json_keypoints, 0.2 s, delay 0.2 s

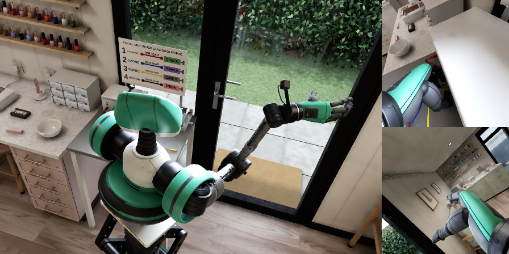R 486 -395 705, 100 0 -5, 1 -98 22, 96, tips 15 -12 123, 21 106 124, 4 106 125, -13 107 122, -28 104 102. L 428 697 33, 34 -1 -94, 43 -89 17, 14, tips 16 -26 107, 17 -66 108, 7 -45 69, -10 -42 60, -22 -40 55. Base. Camera -505 -615 1294, 59 48 -65, 67 -74 6
{"right": {"points": [366.5, -395.6, 711.3, 485.6, -338.8, 692.7, 487.0, -452.0, 718.1], "thumb": [14.9, -12.0, 123.1], "index": [21.1, 105.6, 124.2], "middle": [3.9, 106.3, 125.3], "ring": [-12.5, 106.7, 121.6], "little": [-28.1, 104.4, 102.2]}, "left": {"points": [386.9, 698.3, 145.8, 435.5, 681.6, 36.0, 420.6, 712.0, 30.2], "thumb": [16.2, -25.9, 106.6], "index": [17.3, -66.0, 107.9], "middle": [6.6, -44.5, 68.8], "ring": [-10.2, -41.9, 60.1], "little": [-21.8, -40.2, 54.9]}, "base": [0.0, 0.0, 0.000]}

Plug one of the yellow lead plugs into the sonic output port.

{"right": {"points": [366.4, -395.4, 711.4, 485.6, -338.7, 692.7, 487.0, -451.9, 718.1]}, "left": {"points": [380.3, 693.7, 165.4, 428.3, 677.5, 55.4, 414.5, 706.2, 49.9], "thumb": [17.4, -27.6, 106.6], "index": [17.2, -66.9, 108.1], "middle": [6.6, -43.5, 73.8], "ring": [-10.2, -40.3, 64.6], "little": [-20.9, -38.8, 57.7]}, "base": [0.1, 0.0, 0.000]}
